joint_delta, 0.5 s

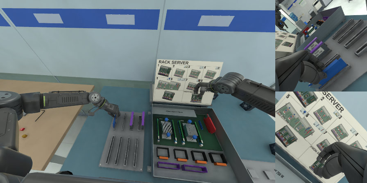R joints 82 72 -87 108 61 -58 44, 545 -331 214, 0 0 -100, 100 0 0, 17, tips 13 24 105, 20 54 105, 5 55 105, -9 33 56, -18 33 50. L joints 84 57 -116 104 118 -38 -67, 430 183 69, 0 0 -100, 1 100 0, 1, tips 13 -33 104, 20 -46 106, 6 -47 105, -8 -27 56, -18 -33 45. Torso joints 772. Base. Camera 135 6 637, 69 6 -72, 8 -100 0

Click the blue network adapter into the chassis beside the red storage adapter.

R503501502502503496499499t500500500i500500500m500500500r500500500l500500499 L608450527448546432605499t508458468i494525486m498521486r500500500l500500500 T497 B500500500
